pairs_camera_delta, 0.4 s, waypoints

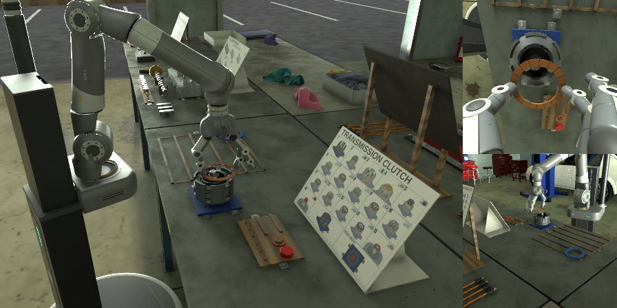R -36 34 1254, 2 89 45, 96 -14 23, 89, tips 0 -58 176, 30 94 176, 0 54 178, -30 97 175. Base. Camera 1601, 0 -89 -45

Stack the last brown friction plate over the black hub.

position x=-19 y=+7 z=+46 rotation rx=+0.3 ry=-1.1 rz=-0.4 grip=-16 thumb thumb_x=+0 thumb_y=+9 thumb_z=-1 index index_x=+0 index_y=+1 index_z=+0 middle middle_x=+0 middle_y=-14 middle_z=-1 ring ring_x=+0 ring_y=-1 ring_z=+1 | base forward=+0 left=+0 turn_left=+0.0
